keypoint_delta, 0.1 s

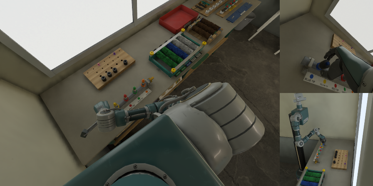R -211 642 154, 0 100 2, -62 -1 79, 43, tips 15 19 124, 24 76 125, 6 77 125, -10 42 59, -22 41 54. Base. Head -34 66. Camera 753, 0 91 41, 100 0 0

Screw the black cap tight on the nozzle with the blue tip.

R501499502520500519477500481t500499500i500501500r500499503l501499503 B500500500
